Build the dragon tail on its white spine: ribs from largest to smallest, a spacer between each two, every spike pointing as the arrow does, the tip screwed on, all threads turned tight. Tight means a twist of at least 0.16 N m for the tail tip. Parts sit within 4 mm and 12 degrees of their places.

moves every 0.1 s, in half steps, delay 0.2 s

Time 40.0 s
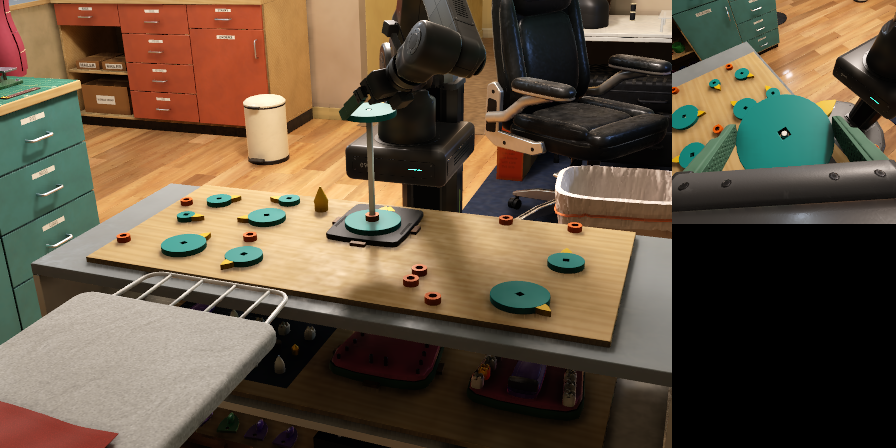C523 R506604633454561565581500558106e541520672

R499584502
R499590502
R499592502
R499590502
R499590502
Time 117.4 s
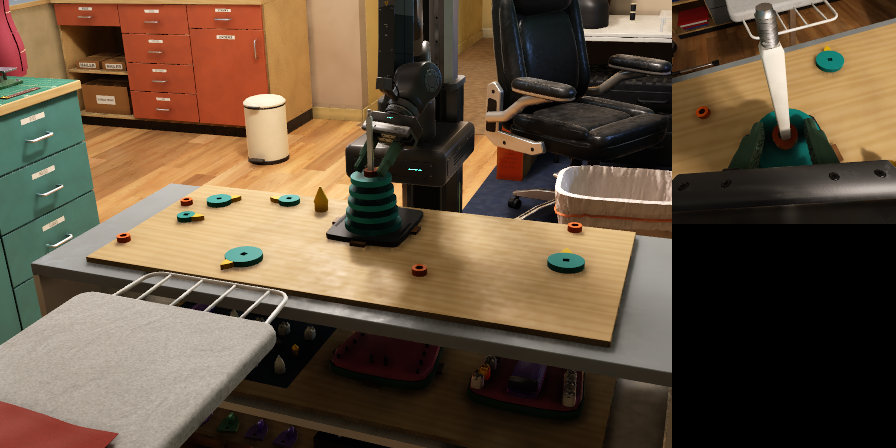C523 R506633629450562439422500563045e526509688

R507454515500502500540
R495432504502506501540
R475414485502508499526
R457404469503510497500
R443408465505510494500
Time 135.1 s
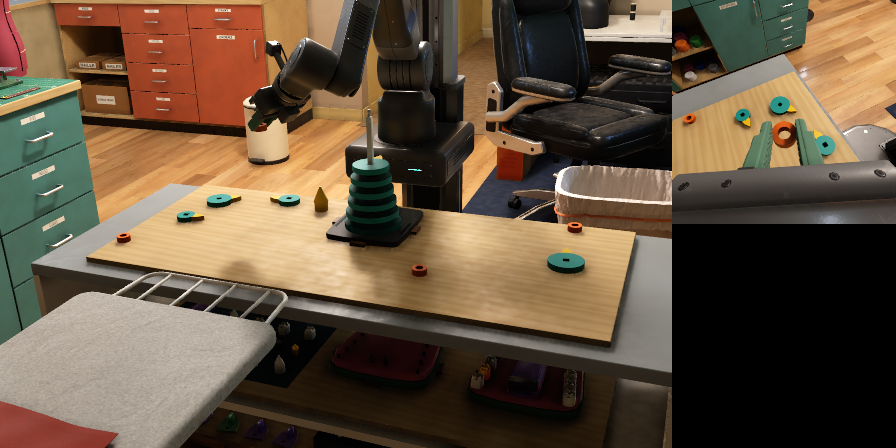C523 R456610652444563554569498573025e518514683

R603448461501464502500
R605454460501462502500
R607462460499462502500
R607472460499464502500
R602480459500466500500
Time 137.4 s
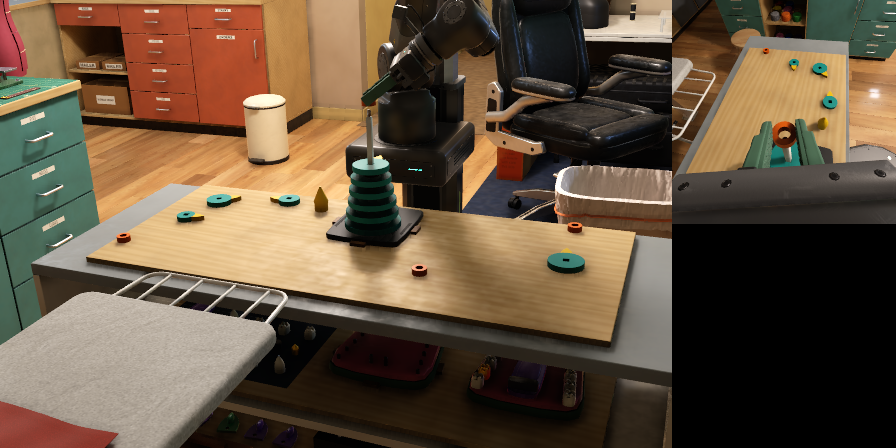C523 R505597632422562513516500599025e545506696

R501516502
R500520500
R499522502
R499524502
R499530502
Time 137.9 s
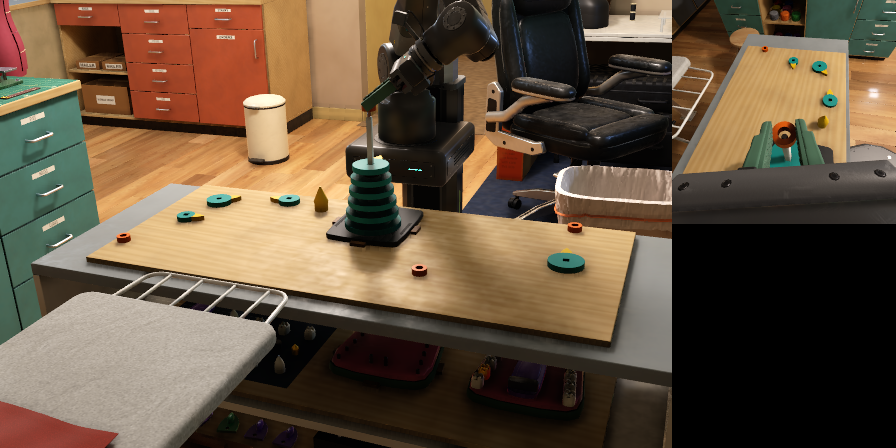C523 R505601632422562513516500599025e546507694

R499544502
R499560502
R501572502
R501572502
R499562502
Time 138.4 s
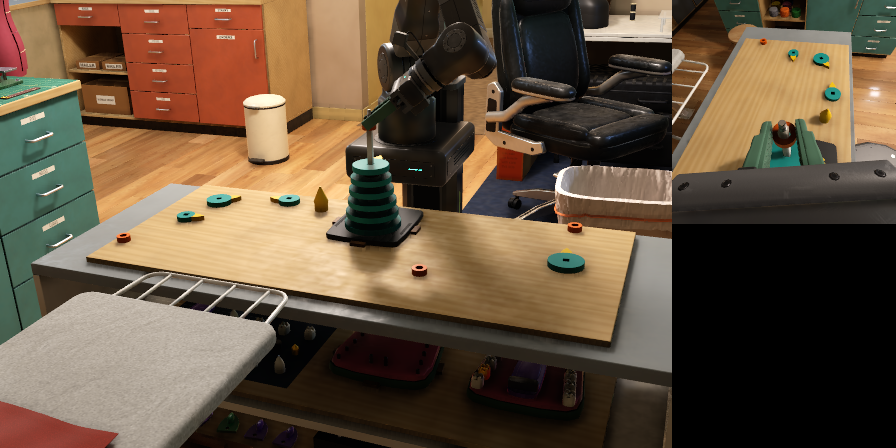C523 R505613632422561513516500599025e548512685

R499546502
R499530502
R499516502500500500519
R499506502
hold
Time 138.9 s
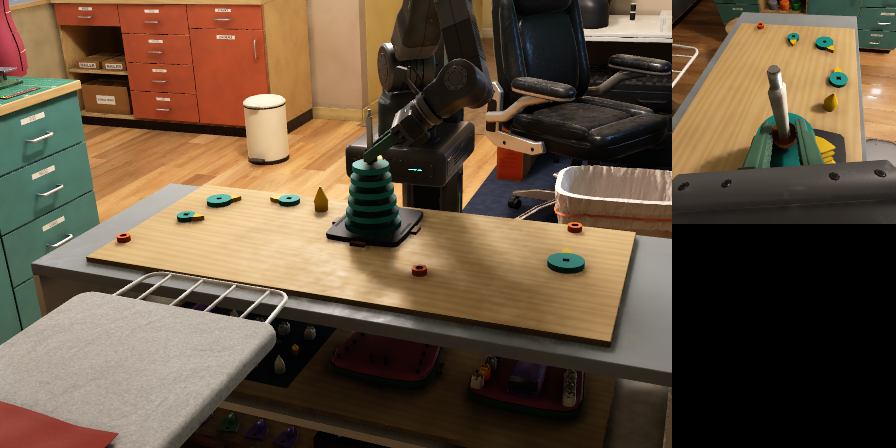C523 R505627632422561513516499599025e549517677

hold
hold
hold
R499500502
hold
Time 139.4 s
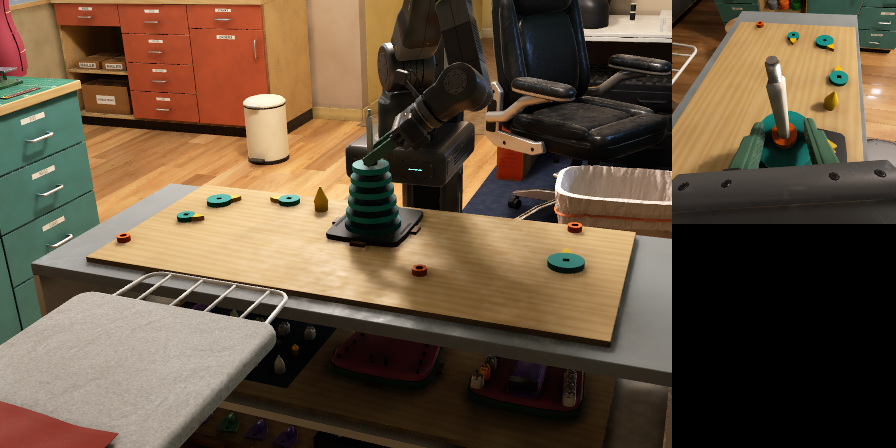C523 R505627632422561513516499599044e549517677

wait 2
R509490502500500500537
R520480498
R540476486500494500500
R556478471500486500500
R575496450502478499500
R585516437504470499500
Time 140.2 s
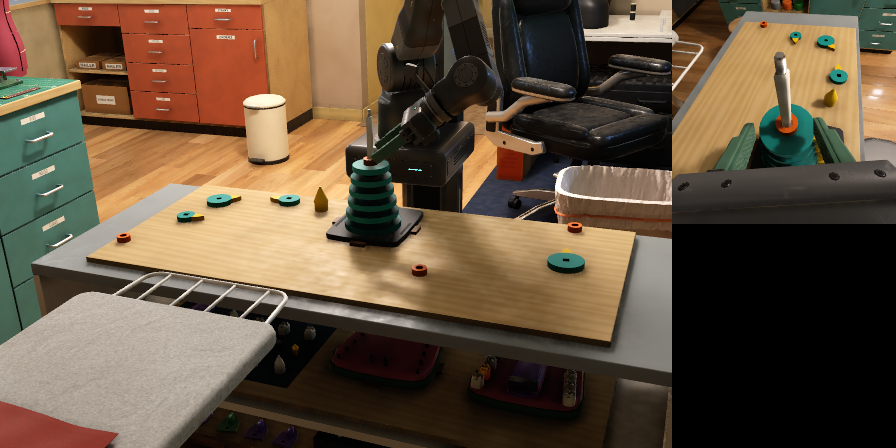C523 R513623628422561509511499599081e553516680

R590530431504466499500
R592534433501466498500
R596538438501468498500
R598538443501468498500
R601538447499468498500
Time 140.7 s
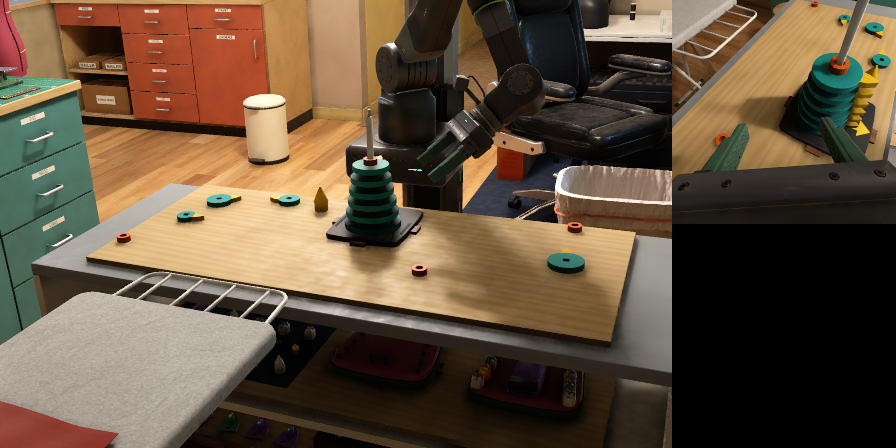C523 R538630610423562488482496598081e567525674

R602536451498468499500
R605538454499470498500
R606538456499470498500
R606540458498470499500
R606538462496470499500
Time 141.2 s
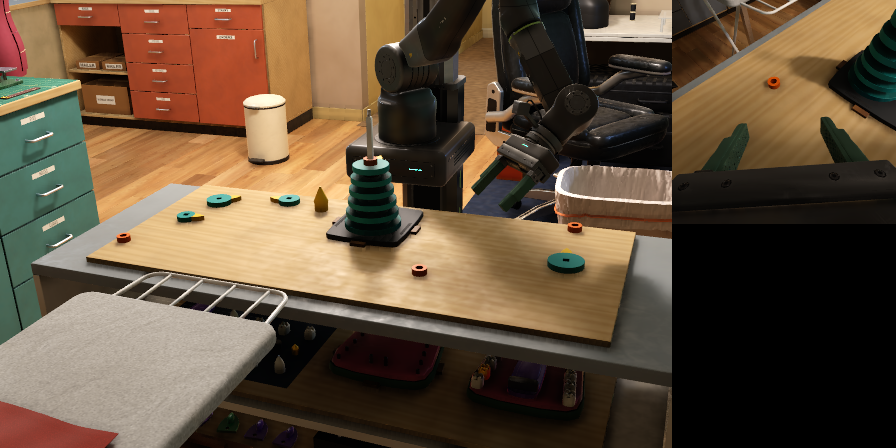C523 R565641596429563467455497589081e581536670

R602536465496472499500
R595534469498474499500
R580532474498478499500
R558528478498484499500
R533522484498488499500
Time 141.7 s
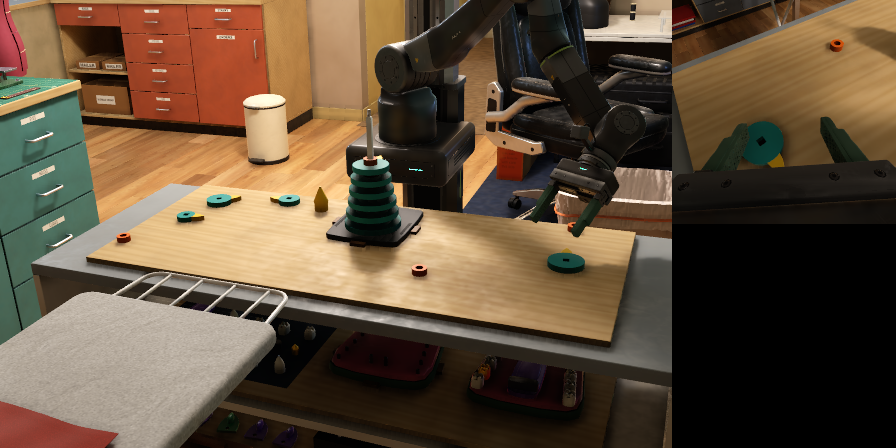C523 R592651586439562450435499576081e593549668

R514514490
R501506496
hold
hold
R499498502
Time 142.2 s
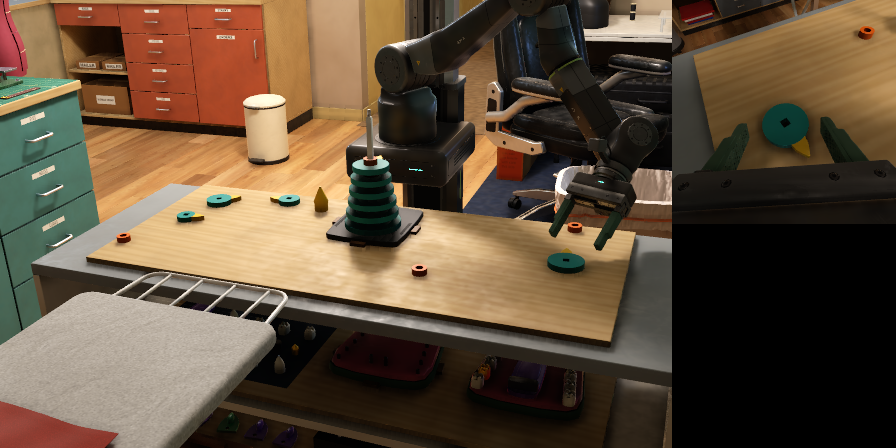C523 R596655583442562446431500573081e595553667

R498500501
R493508496
R487518491
R481528485
R478532484
R481526485
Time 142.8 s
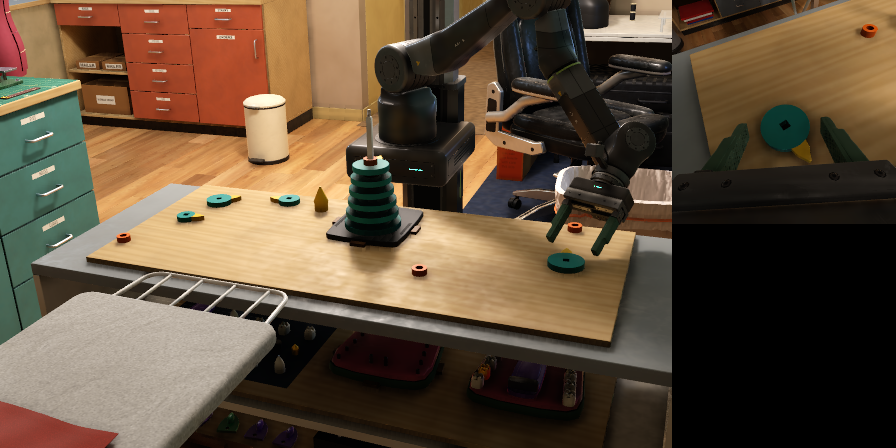C523 R594659581442562446432500573081e595556664

R485516492
R493508498
hold
hold
R501496502500500500460
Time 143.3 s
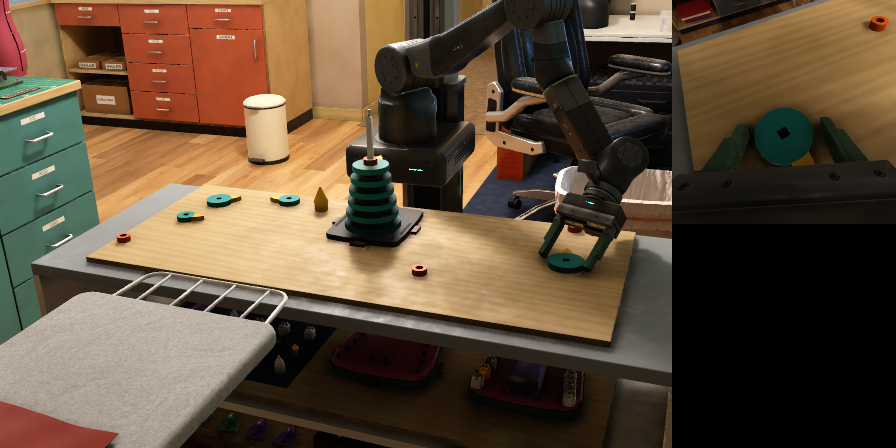C523 R591663578442562446432500573081e594559662

R498498501500500500460
R498498501500500500460
R498498501500500500460
R499498502500500500490
R499498502500500500490
R499498502499500498490
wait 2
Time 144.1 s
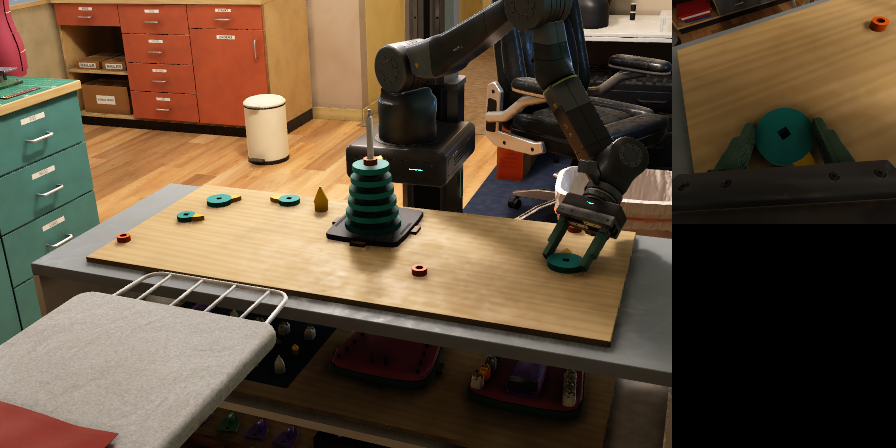C523 R591663578442562446432499573064e593559661

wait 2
R499486502
R497468503
R483444512500502500500
R463428522
R439418533500504500500
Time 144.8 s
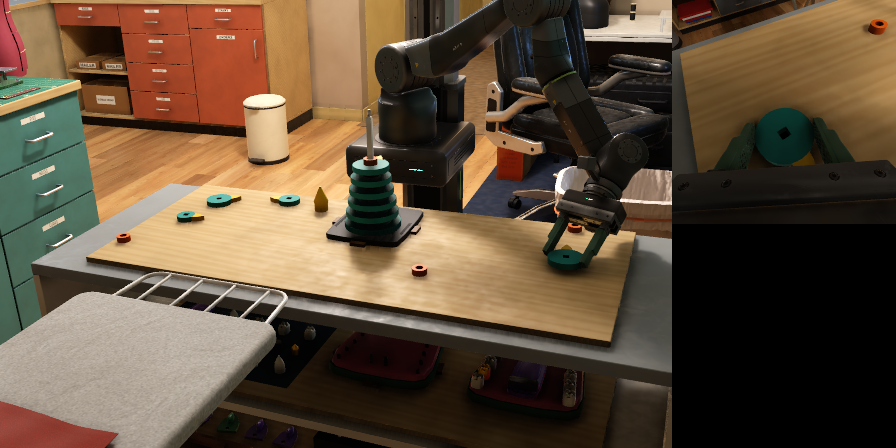C523 R590659578443562446431500573064e592554663

R421420544
R414422549500506500500
R413422551
R413422551502506501500
R413422551
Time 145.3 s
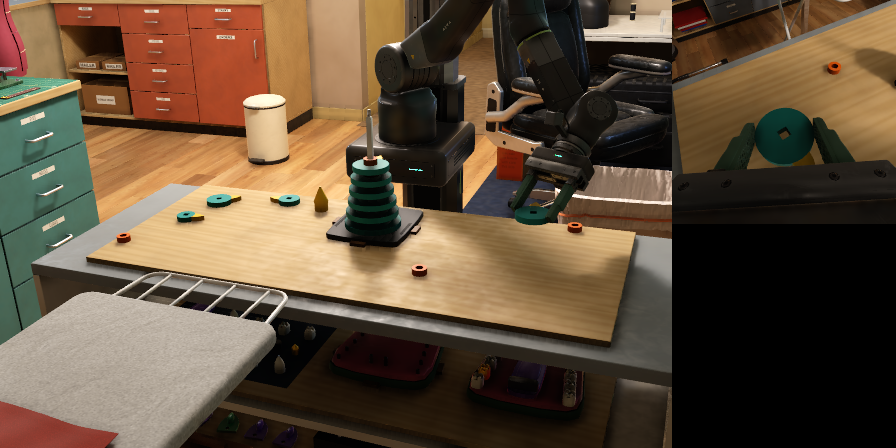C523 R572638589441562448434500575064e578531673

R413424551500504500500
R409426552500504500500
R409428552500506500500
R412428554
R412426554499504502500
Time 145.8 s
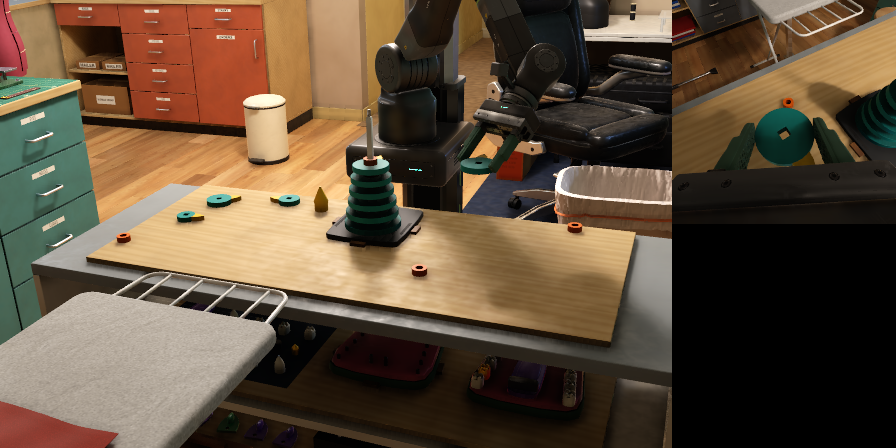C523 R549618603440563451436500577064e560512689

R412424554499504502500
R412426554499504502500
R410432556499504502500
R408448557498504501500
R410466556500504500500
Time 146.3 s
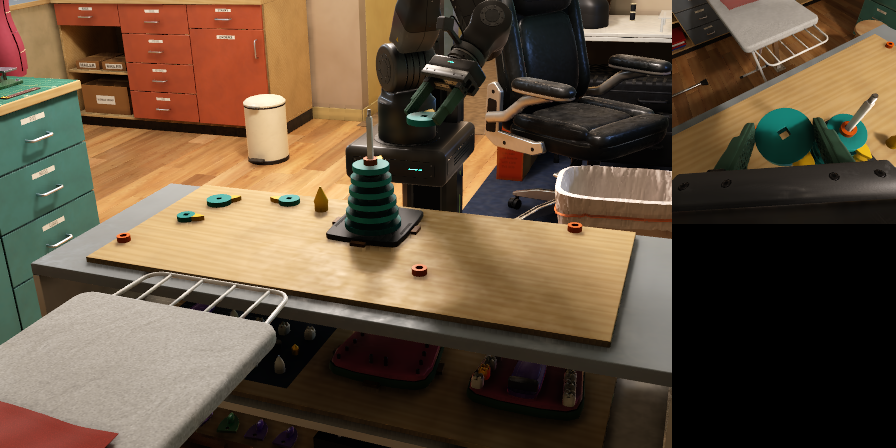C523 R526599617437562452439500579064e544500711

R423488550500504500500
R441508539500504500500
R467520522
R486520510
R497514503
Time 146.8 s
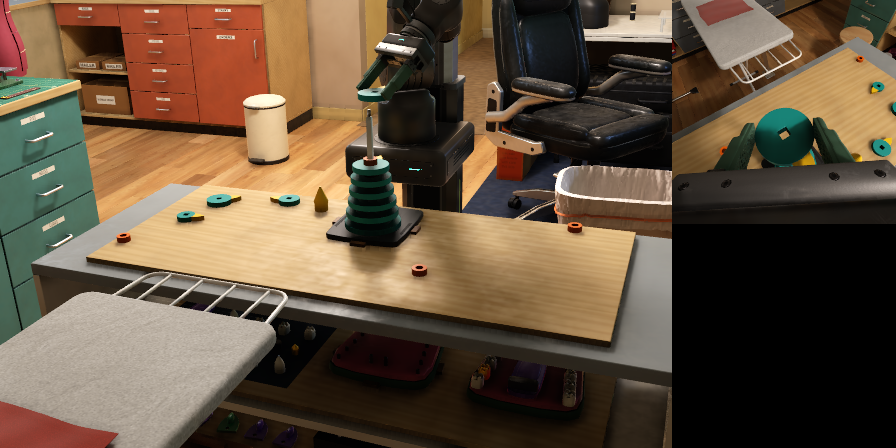C523 R506595630436562454441500581064e537497722

hold
R500500500501500498500
hold
hold
hold
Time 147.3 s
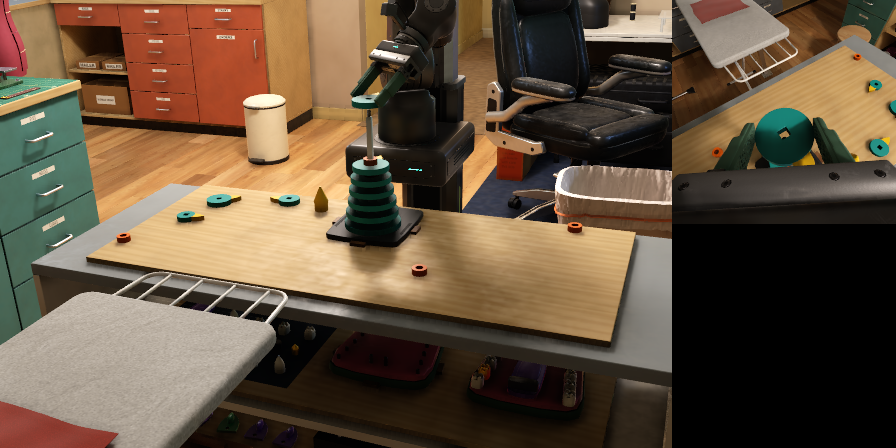C523 R506597630437562454442500581064e537497721

hold
hold
R500500500
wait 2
R500498500
hold
R500502500
R499510502
R499516502
R498520501
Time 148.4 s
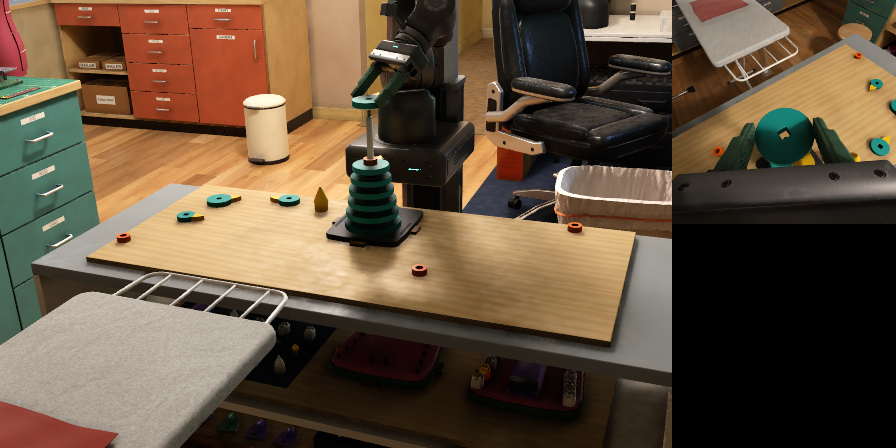C523 R506598630437562454442500581064e537497720

R500522500
R501522502
R499528502
R499536502
R500550500
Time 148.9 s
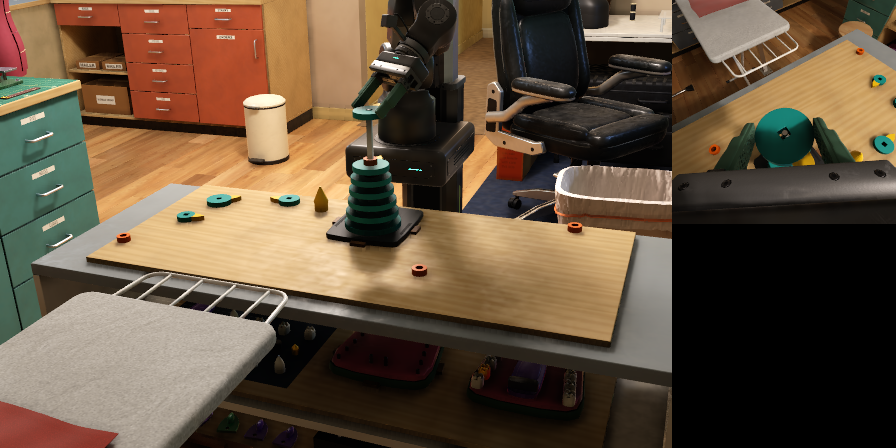C523 R506604630436562454442500581064e538499715

R500566500
R498568501
R498558501
R501542502
R501526502
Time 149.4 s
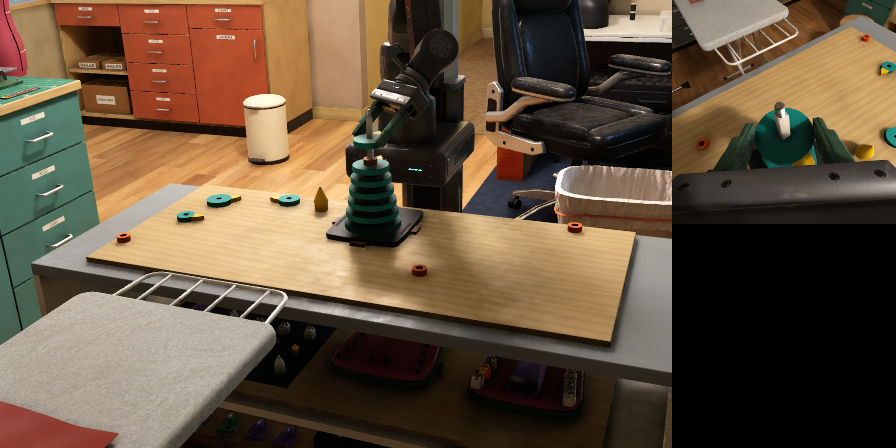C523 R506620630436562454442500581064e537504699

R498514501500500500517
R498506501
hold
hold
hold
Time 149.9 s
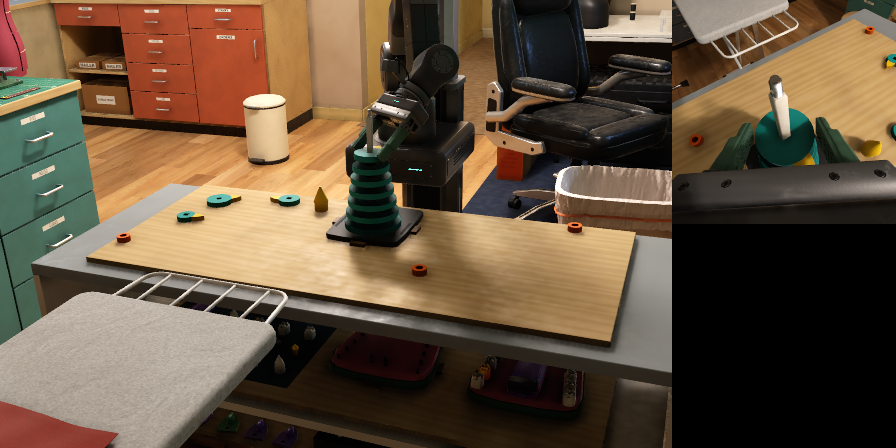C523 R506624630436562454442500581081e537506695

hold
R501500502
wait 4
R507488508
R517476514
R535460521498498501500
R553452515499496502500
R566460491497494505500
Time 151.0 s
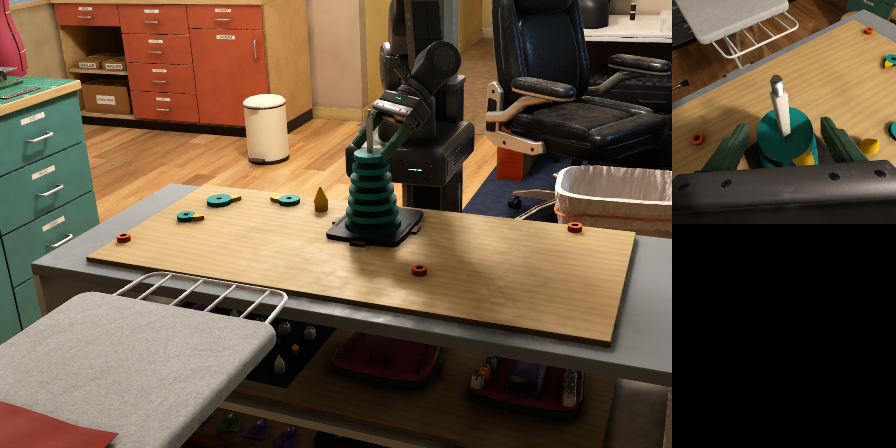C523 R508621632436562454442500581081e540503701

R571480460497490505463
R571514431499488502500
R566540413498486501500
R546562405499486498500
R526576405501486498500
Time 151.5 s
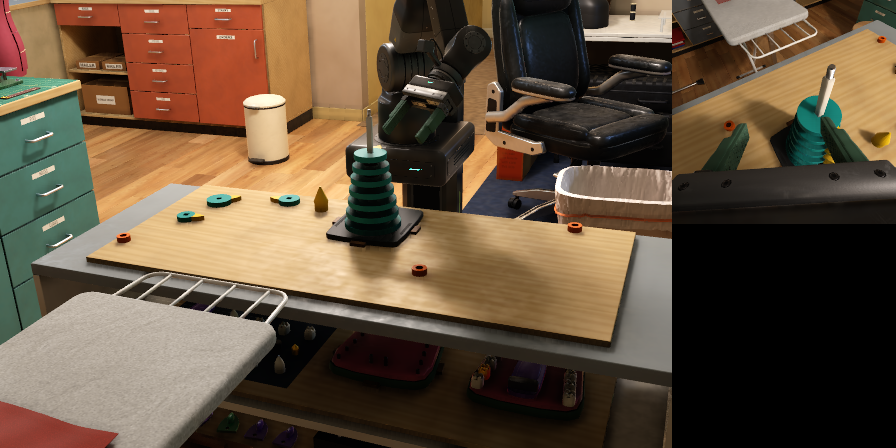C523 R526617622439559448435500576069e549506695

R508586408501486498500
R503588411501486498500
R499588415501488498500
R499584421501488498500
R495572435499490498500
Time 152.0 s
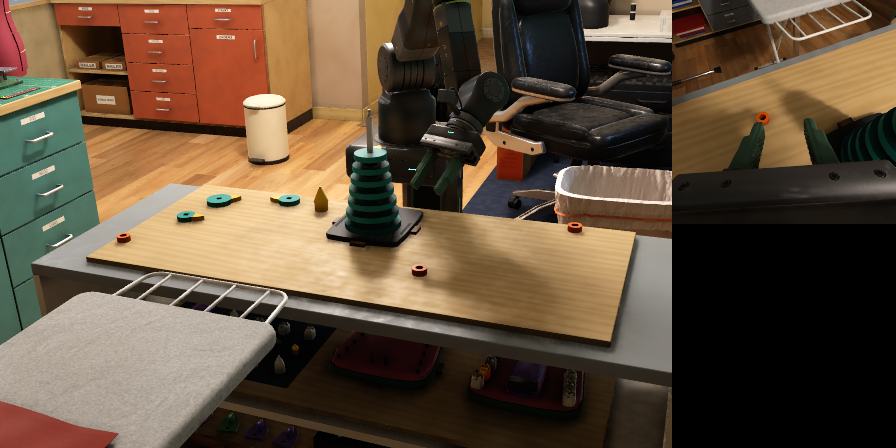C523 R531638597446561442427499568044e550524669

R489556451499492498500
R488536468
R490520482
R494508495
hold
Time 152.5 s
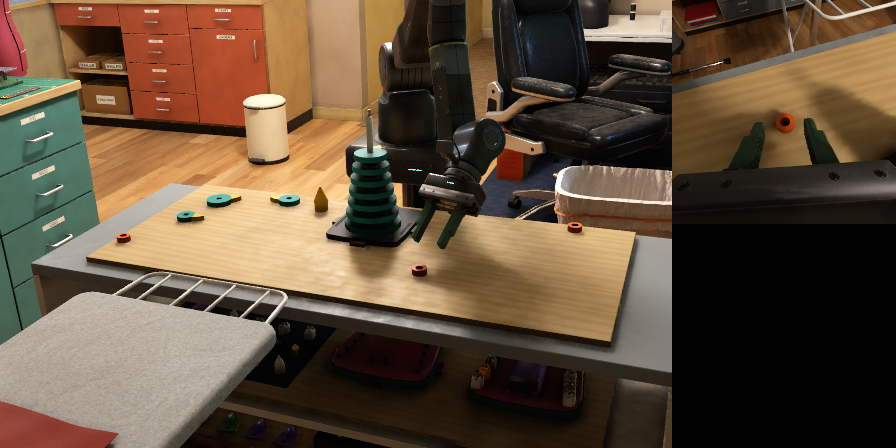C523 R529654583450562439422500563044e547537656

R499500502
hold
R498500501
R493506498
R489518491
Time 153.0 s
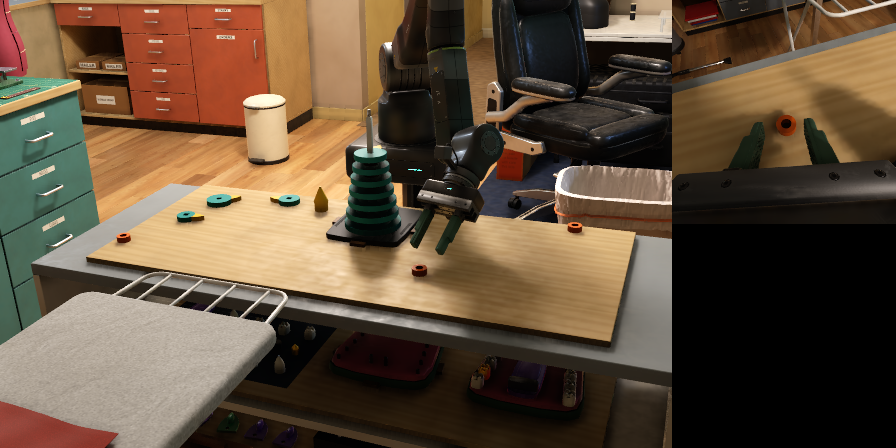C523 R529655582450562439422500563044e546537656

R483528484
R480530481
R483526486
R491516490
R494506495
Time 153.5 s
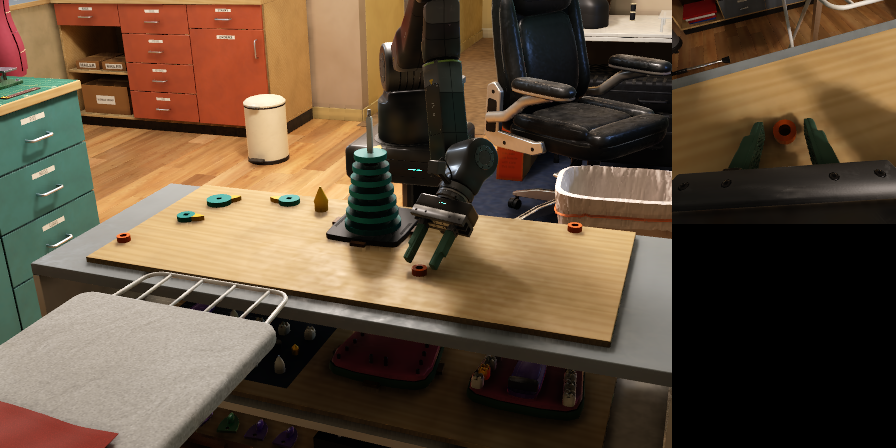C523 R525662578450562439422500563044e543544651

hold
R499498502
R501498502500500500460
R501498502500500500460
R499498502498500501460
R499498502498500501464
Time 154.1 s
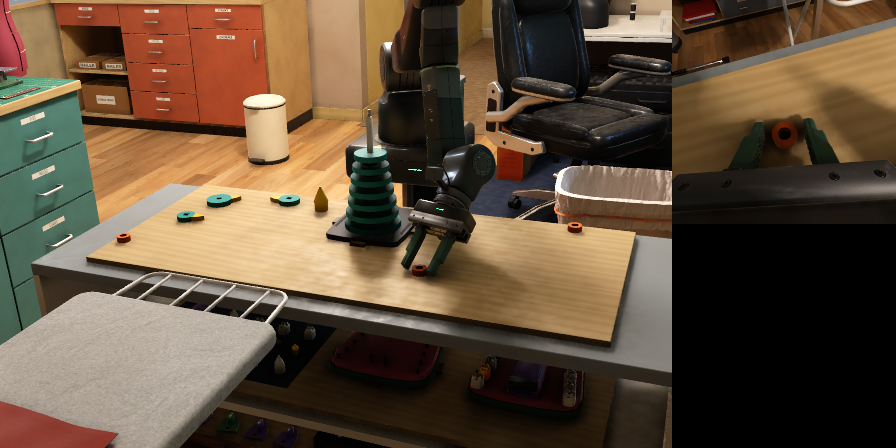C523 R525663577450562439422500563044e543545650

hold
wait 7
R497498503
hold
hold
hold
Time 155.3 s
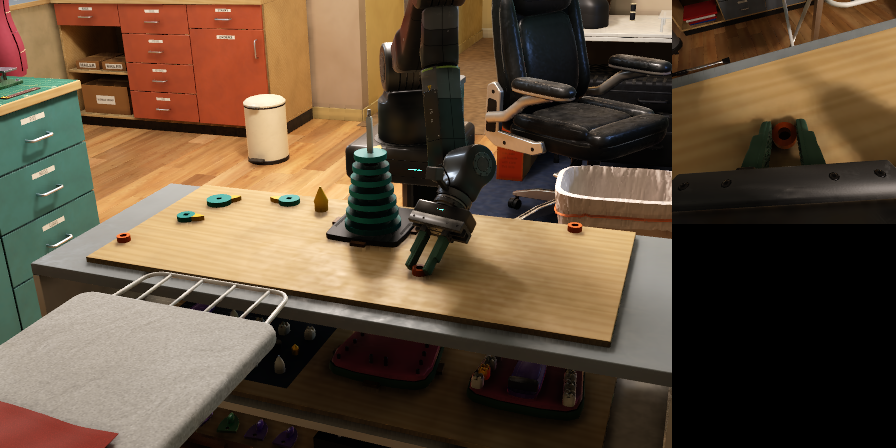C523 R524663577450561439422500563027e543545650

R501486502
R499470504
R498446513
R494424523
R493406538
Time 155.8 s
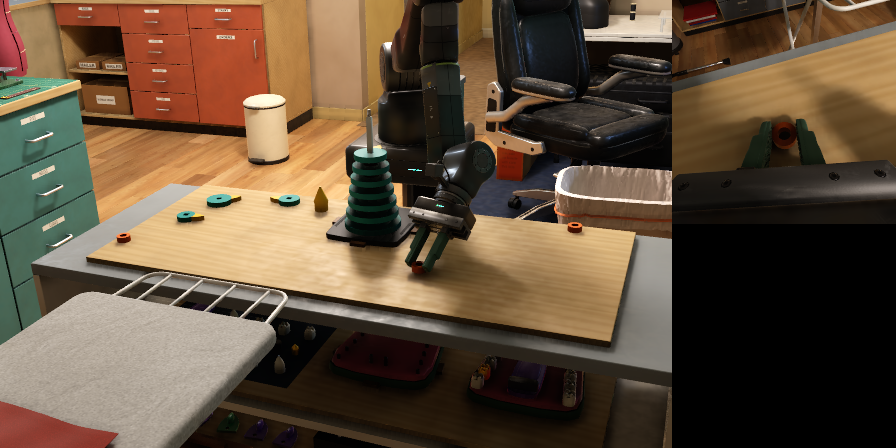C523 R524659578450561439422500563027e543540653

R489398553502502499500
R487396562
R486398565501502502500
R484400565
R482400566
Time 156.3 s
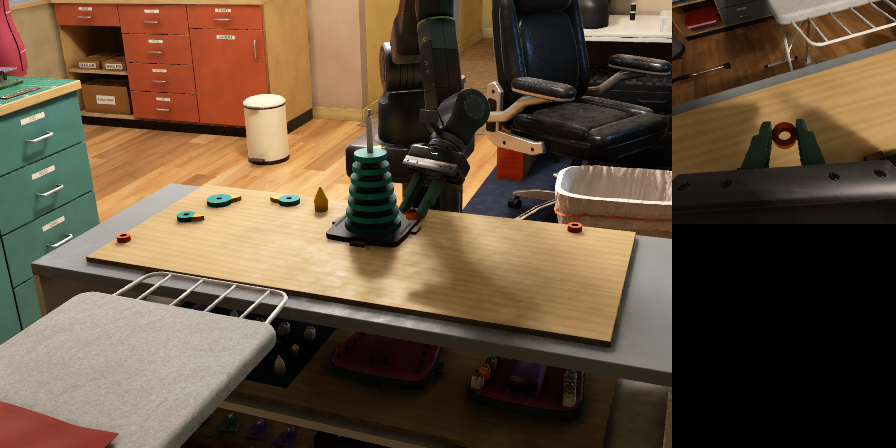C523 R522634590450562439423500563027e542518674

R479402569498500501500
R475404570
R468406568496498501500
R462410568496498501500
R457426573
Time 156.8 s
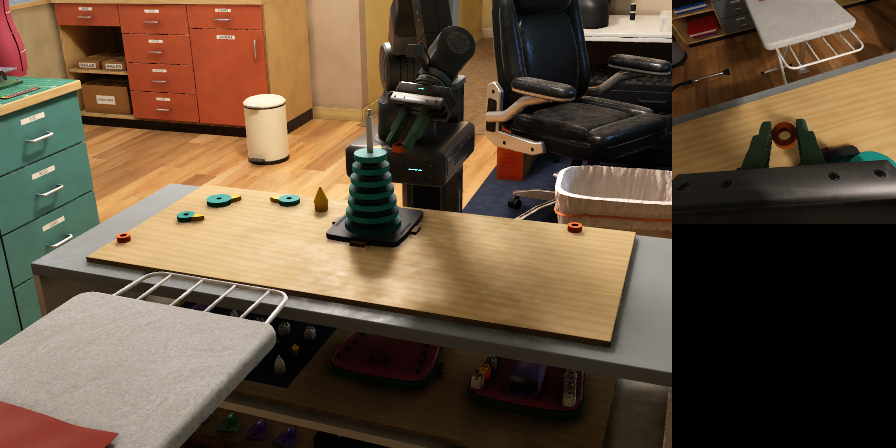C523 R517608608450561438422500563027e538502705

R458448577500500500500
R463478572502502499500
R470502559504502499500
R483516534
R492518515
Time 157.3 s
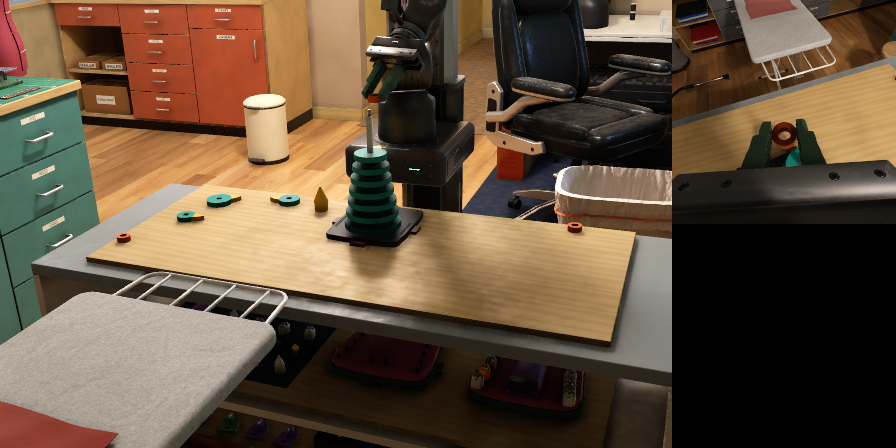C523 R507594627450560438422500563027e535496729

hold
R500504500
hold
hold
hold
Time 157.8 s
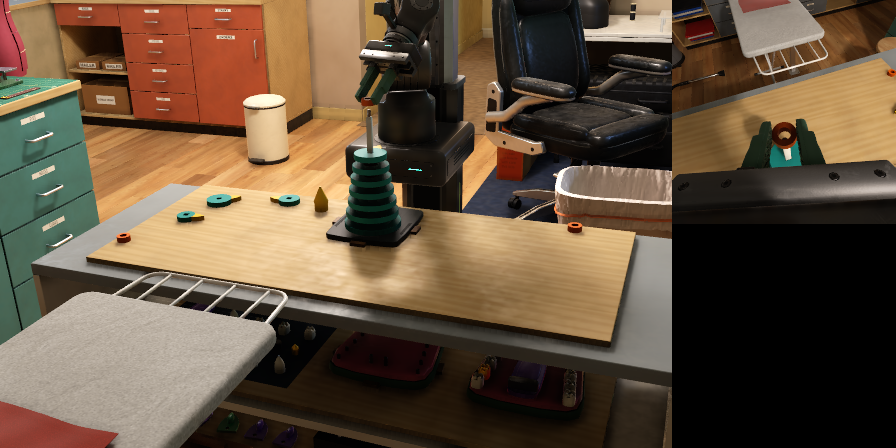C523 R506597630450561438422500563027e534496729

hold
hold
R499500498
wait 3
R501506502
R501516502
R498522501
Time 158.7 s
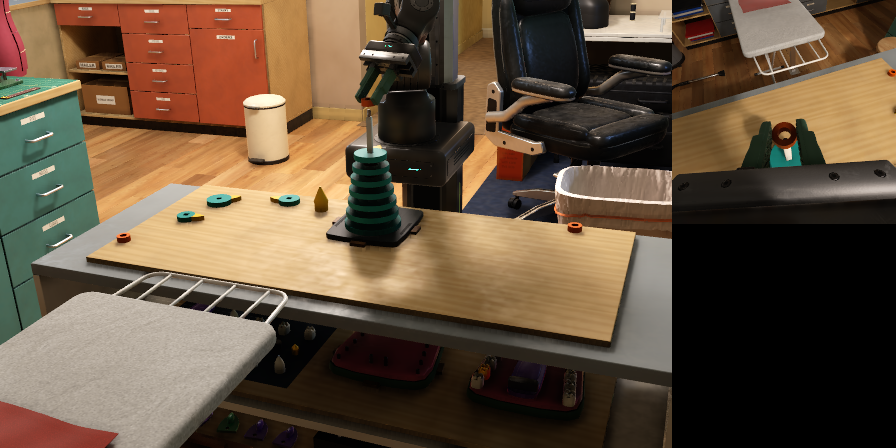C523 R506598630450561438422500563027e534496728

R498524501
R500524500
R500530500
R500546500
R500560500
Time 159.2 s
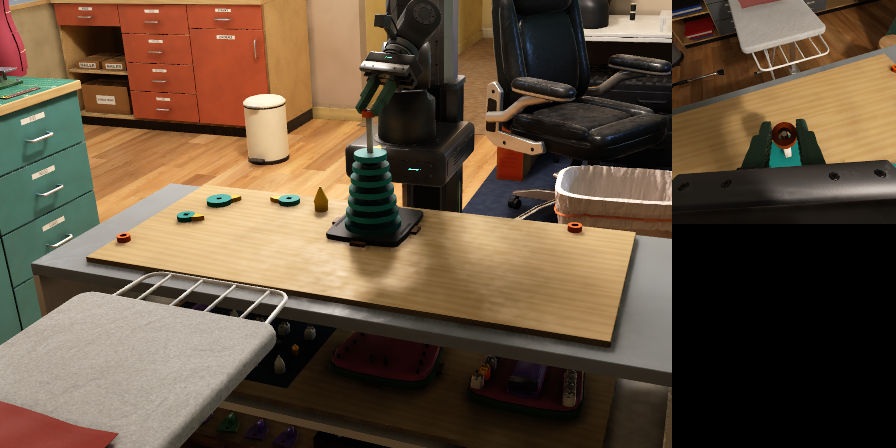C523 R506604630450561439422500563027e533497721

R500564500
R499558502
R499542502
R499526502500500500518
R500512500
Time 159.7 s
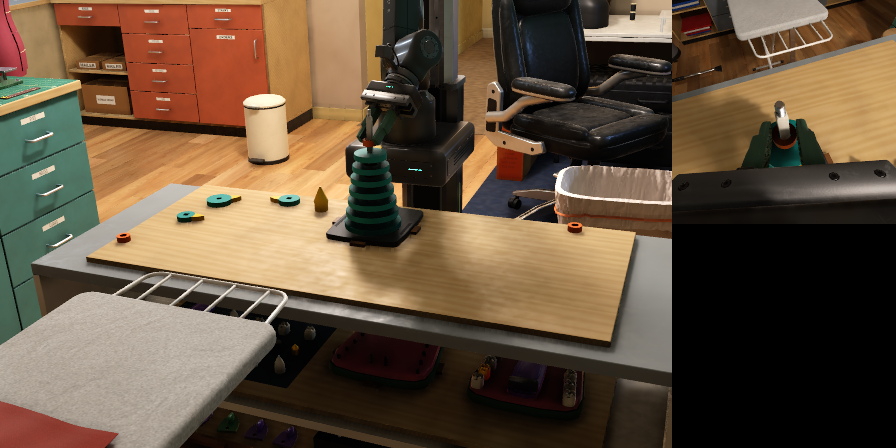C523 R506619630450561439422500563027e530502705

R500506500
hold
hold
hold
hold
